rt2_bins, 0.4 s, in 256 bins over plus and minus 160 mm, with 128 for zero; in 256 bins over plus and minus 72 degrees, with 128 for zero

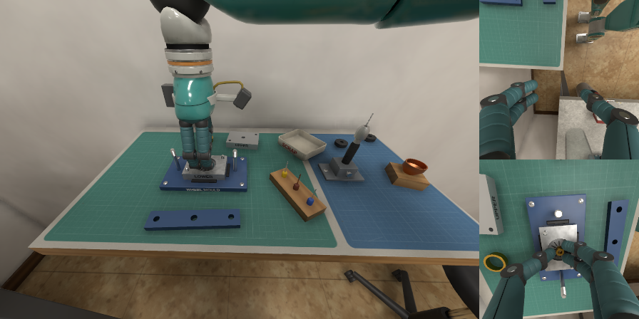R 432 67 42, -5 1 -100, -100 4 5, 9, tips 0 -14 145, 12 12 146, -12 12 147. L 296 307 131, 0 -1 -100, -100 2 0, 65, tips 0 42 145, 12 -41 147, -12 -41 147. Base. Head 0 40. Camera 193 0 241, 76 0 -64, 0 -100 0

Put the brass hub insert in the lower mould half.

0 128 128 129 128 128 128 214 128 124 129 128 128 128 128 129 128 128 128 128 128 128 128 135 128 124 128 128 131 128 128 132 128 128 128 128 128 128
